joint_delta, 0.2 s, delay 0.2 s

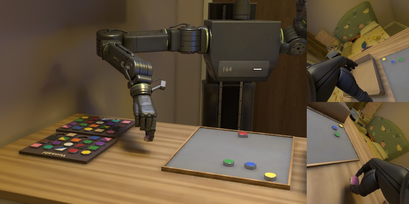R joints 89 80 -101 106 73 -43 22, 514 -378 55, 0 0 -100, 98 19 0, 13, tips 13 21 105, 13 57 106, 6 37 56, -8 34 50, -18 34 46. L joints 146 24 -116 95 106 -71 65, 510 55 373, 0 0 -100, -100 0 0, 81, tips 13 10 103, 18 -89 104, 3 -90 105, -11 -90 102, -24 -88 86. Torso joints 619. Base. Camera 1631 -426 415, -97 5 -23, 5 100 1

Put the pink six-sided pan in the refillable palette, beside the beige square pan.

R482635517448668519243487t500507498i501493499m500500500r500500500l500500500
